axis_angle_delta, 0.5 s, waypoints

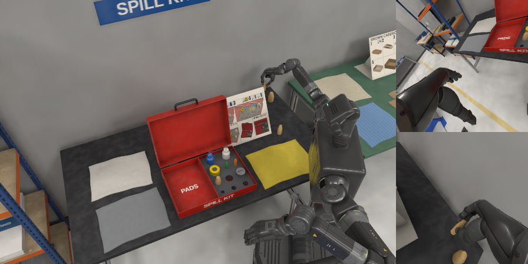R 303 -740 190, 25 10 -96, 88 -44 18, 10, tips 16 33 124, 23 58 125, 6 58 125, -10 43 56, -22 41 51. L 268 395 338, 0 0 -100, -100 0 0, 96, tips 15 12 123, 21 -106 124, 4 -106 125, -13 -107 122, -28 -104 102. Base. Camera 341 983 1484, 17 -68 -71, -98 -19 -5

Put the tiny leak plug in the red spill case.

right position: -8.2 5.5 3.0; rotation: 0.20 0.43 0.88 10.2; gripper: 0.0; thumb: 0.0 0.9 -0.3; index: -0.1 -0.4 -0.1; middle: 0.0 -0.5 -0.2; ring: 0.0 -0.1 0.0; little: 0.1 0.0 0.0
left position: 0.0 0.1 0.0; rotation: -0.57 0.82 -0.02 0.1
base: 0.0 0.0 0.0
